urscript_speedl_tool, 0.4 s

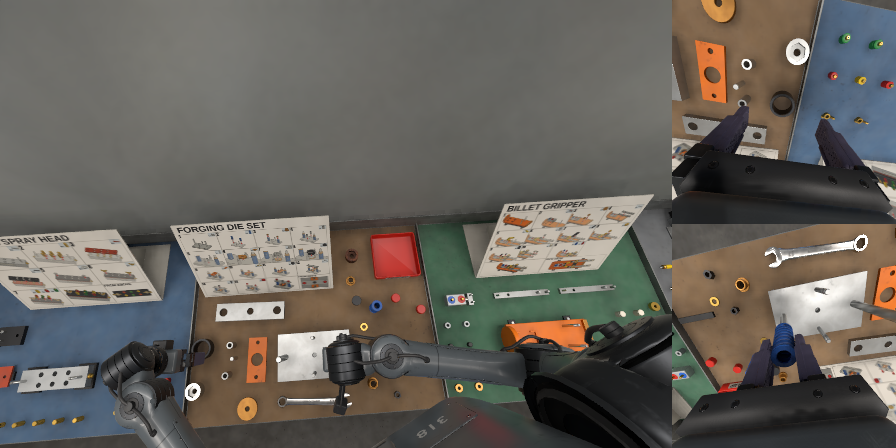R 19 814 -37, 0 100 0, -100 0 -7, 31. L -405 848 -48, 0 100 0, -100 0 -4, 94. Base. Head -29 69. Camera 995, 0 93 36, 100 0 0

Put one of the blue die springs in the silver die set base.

speedl(in_tool([0.001, 0.000, 0.162, 0.00, 0.00, 0.00]), a=5) # right
rq_move(255) # right
speedl(in_tool([0.000, 0.000, 0.000, 0.00, 0.00, 0.00]), a=5) # left
rq_move(0) # left
set_base([0.000, 0.000, 0.000])
set_head([0.00, 0.00])
